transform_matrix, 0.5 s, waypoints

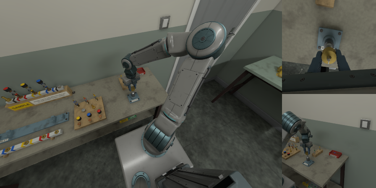R 433 -1 128, -2 0 -100, 24 -97 -1, 33. Camera -9 121 663, 55 -24 -80, -40 -92 0
matrix: 0.970 0.241 -0.020 0.433 0.241 -0.970 0.005 -0.001 -0.018 -0.009 -1.000 0.128; gripper: 0.033

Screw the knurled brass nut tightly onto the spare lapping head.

matrix: 0.970 0.241 -0.019 0.434 0.241 -0.971 0.006 0.000 -0.017 -0.010 -1.000 0.106; gripper: 0.000
